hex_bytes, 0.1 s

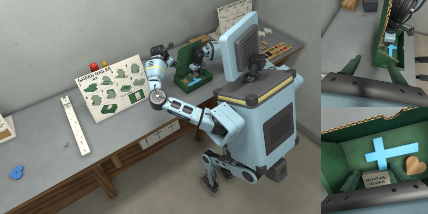R 272 1038 1123, 6 99 -9, -82 0 -58, 83. L 91 873 1072, 51 77 40, 57 5 -82, 77. Base. Camera 1053, 0 78 62, 100 0 0

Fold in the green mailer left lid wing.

8008008008008008003CF8538098617EF8D27E4571800800800
